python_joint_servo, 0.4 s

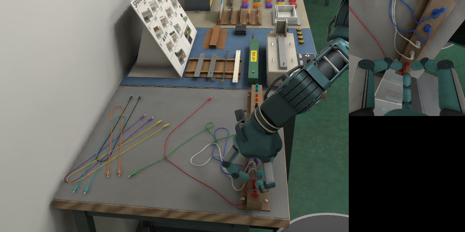R joints -57 4 82 -37 -69 -109, 322 261 45, 0 0 -100, -100 9 0, 23, tips 0 -21 137, 16 9 136, -17 10 136. Torso joints 833. Base. Camera 349 978 677, 16 -83 -54, -99 -16 -6
arm.servo_j([-1.001, 0.073, 1.424, -0.654, -1.210, -1.908])
arm.gripper.move(0.023)
arm.move_thumb(0.000, -0.021, 0.137)
arm.move_index(0.016, 0.009, 0.136)
arm.move_middle(-0.017, 0.010, 0.136)
torso.move(0.833)
base.move(0.000, 0.000, 0.000)

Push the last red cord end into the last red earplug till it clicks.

arm.servo_j([-0.937, 0.004, 1.672, -0.637, -1.400, -1.984])
arm.gripper.move(0.019)
arm.move_thumb(0.000, -0.016, 0.137)
arm.move_index(0.014, 0.009, 0.137)
arm.move_middle(-0.015, 0.008, 0.137)
